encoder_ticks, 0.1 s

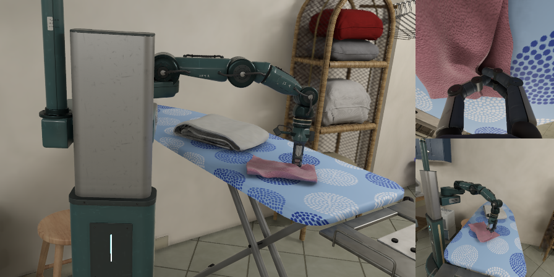R joints 56 33 81 35 -7 67 -69, 123 -566 918, -12 4 -99, 95 -28 -12, 0, tips 0 2 114, 10 3 118, -10 2 118. Torso joints 788. Camera -1167 -163 1385, 95 -8 -29, -6 -100 6
2681,2424,2965,2445,1964,2810,1258,0,0,2,114,10,3,118,-10,2,118,788

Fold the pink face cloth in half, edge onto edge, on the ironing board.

2673,2429,2964,2448,1954,2806,1266,16,0,-16,123,10,17,125,-10,17,125,788
